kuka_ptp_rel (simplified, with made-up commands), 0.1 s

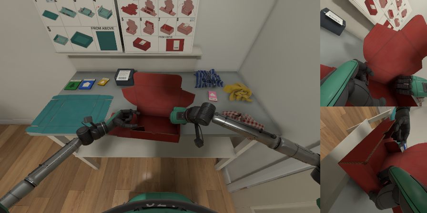R joints 40 47 -64 112 36 -51 -30, 468 -100 842, 50 -24 -83, 18 97 -18, 4, tips 16 43 121, 21 62 124, 4 62 125, -13 62 121, -27 63 109. L joints 4 41 -26 91 136 -34 -22, 453 117 873, -2 -98 -19, -100 3 -1, 40, tips 19 -10 124, 15 -86 126, 6 -43 74, -10 -40 66, -21 -40 59. Torso joints 309. Base. Head 0 45. Camera 107 0 1362, 66 0 -75, 0 -100 0

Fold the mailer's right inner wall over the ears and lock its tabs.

R: PTP_REL {A1 -0.17, A2 0.23, A3 0.00, A4 0.00, A5 0.22, A6 0.71, A7 -0.32}
R: GRIP(0.0)
R: SET_thumb({thumb_x 0.0, thumb_y -2.0, thumb_z 1.6})
R: SET_middle({middle_x 0.0, middle_y 1.0, middle_z 0.3})
L: GRIP(47.6)
